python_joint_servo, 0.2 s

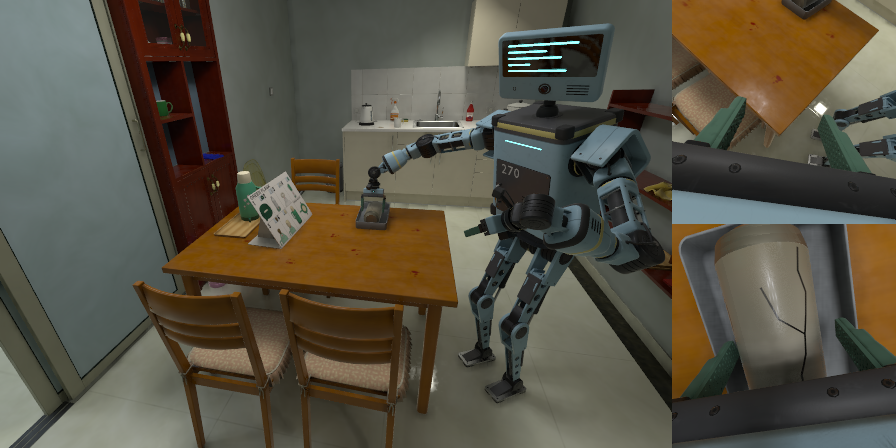R joints 76 61 -100 43 -56 58 -91, 455 -605 816, 14 23 -96, 87 -50 1, 106. L joints 53 48 -22 96 -75 89 -54, 470 247 1092, 5 -79 -61, -100 -5 -1, 80. Torso joints 504. Base. Camera 1148 972 1564, -26 -86 -44, -95 30 -3
right.servo_j([1.334, 1.065, -1.752, 0.757, -0.975, 1.016, -1.581])
right.gripper.move(0.106)
left.servo_j([0.917, 0.838, -0.388, 1.682, -1.312, 1.548, -0.948])
left.gripper.move(0.080)
torso.move(0.504)
base.move(0.000, 0.000, 0.000)

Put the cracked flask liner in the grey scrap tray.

right.servo_j([1.439, 1.186, -1.766, 0.935, -1.054, 1.046, -1.455])
left.servo_j([0.915, 0.839, -0.387, 1.683, -1.312, 1.548, -0.948])
